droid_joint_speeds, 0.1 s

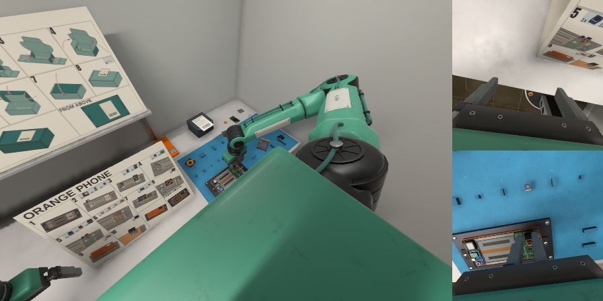R joints 63 73 -99 126 61 -67 62, 377 -341 41, 0 0 -100, -3 -100 0, 17. L joints 21 71 -35 137 69 -94 56, 365 333 154, 0 0 -100, 2 -100 0, 110. Torso joints 709. Base. Head -42 53. Camera 109 -49 689, 44 -40 -80, -67 -75 0

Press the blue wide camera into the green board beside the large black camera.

[0.16, -0.01, 0.05, -0.06, 0.21, -0.09, -1.07, 0.85, 0.00, -0.01, 0.00, 0.00, 0.00, -0.01, 0.00, 0.00, 0.000, 0.000, 0.000, 0.00, 0.00, 0.00]
